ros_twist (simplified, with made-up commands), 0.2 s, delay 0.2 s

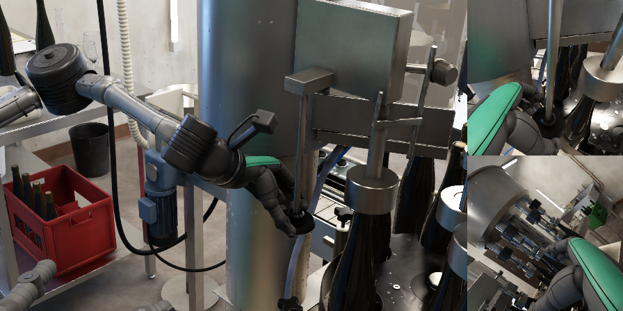R 455 -206 1392, 49 87 6, 87 -49 5, 96, tips 15 -12 123, 21 106 124, 4 106 125, -13 107 122, -28 104 102. L 639 208 1205, 57 -16 -81, -26 -96 0, 57, tips 15 -11 124, 21 -83 126, 4 -83 126, -12 -78 122, -27 -80 109. Camera 563 -542 1680, -2 89 -45, 100 3 1

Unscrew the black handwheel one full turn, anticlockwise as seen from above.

right_twist: {linear: {x: -0.001, y: -0.001, z: 0.000}, angular: {x: 0.00, y: 0.00, z: 0.00}}
right_gripper: {position: 0.096}
right_thumb: {thumb_x: 0.000, thumb_y: 0.000, thumb_z: 0.000}
right_index: {index_x: 0.000, index_y: 0.000, index_z: 0.000}
right_middle: {middle_x: 0.000, middle_y: 0.000, middle_z: 0.000}
right_ring: {ring_x: 0.000, ring_y: 0.000, ring_z: 0.000}
right_little: {little_x: 0.000, little_y: 0.000, little_z: 0.000}
left_twist: {linear: {x: 0.000, y: -0.004, z: -0.003}, angular: {x: 0.01, y: 0.00, z: 0.58}}
left_gripper: {position: 0.037}
left_thumb: {thumb_x: 0.000, thumb_y: -0.009, thumb_z: -0.005}
left_index: {index_x: 0.002, index_y: 0.020, index_z: -0.007}
left_middle: {middle_x: -0.001, middle_y: 0.020, middle_z: -0.006}
left_ring: {ring_x: 0.000, ring_y: 0.011, ring_z: 0.000}
left_little: {little_x: -0.001, little_y: 0.013, little_z: -0.001}
